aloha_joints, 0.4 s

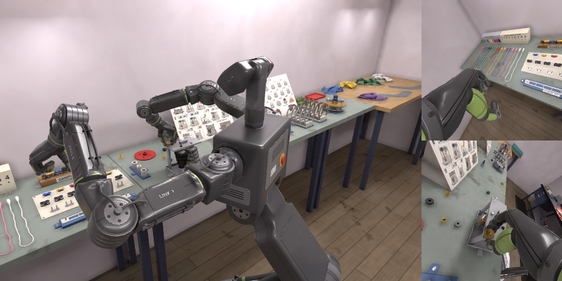R joints 106 10 -118 61 106 -112 164, 529 -170 154, 1 0 -100, -51 -86 0, 19, tips 14 31 123, 24 66 126, 7 64 125, -10 42 56, -22 42 51. L joints 100 79 -66 105 75 -93 55, 458 433 320, 9 -15 -98, -86 -51 0, 23, tips 17 -20 107, 16 -73 108, 6 -44 74, -10 -40 66, -22 -39 60. Torso joints 391. Base. Camera -314 852 769, 46 -78 -42, -86 -50 -1
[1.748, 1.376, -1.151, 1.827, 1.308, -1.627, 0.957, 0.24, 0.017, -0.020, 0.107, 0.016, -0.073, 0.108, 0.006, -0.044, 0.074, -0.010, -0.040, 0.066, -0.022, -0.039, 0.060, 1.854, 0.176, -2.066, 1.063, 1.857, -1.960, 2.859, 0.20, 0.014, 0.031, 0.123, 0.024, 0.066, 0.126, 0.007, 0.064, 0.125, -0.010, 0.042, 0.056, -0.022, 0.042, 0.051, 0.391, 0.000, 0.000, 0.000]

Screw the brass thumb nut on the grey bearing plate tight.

[1.747, 1.375, -1.152, 1.826, 1.307, -1.627, 0.958, 0.24, 0.017, -0.020, 0.107, 0.017, -0.074, 0.108, 0.006, -0.044, 0.074, -0.010, -0.040, 0.066, -0.021, -0.039, 0.059, 1.853, 0.173, -2.063, 1.059, 1.863, -1.958, 2.860, 0.39, 0.014, 0.020, 0.124, 0.024, 0.074, 0.125, 0.007, 0.075, 0.125, -0.010, 0.042, 0.059, -0.021, 0.040, 0.053, 0.391, 0.000, 0.000, 0.000]
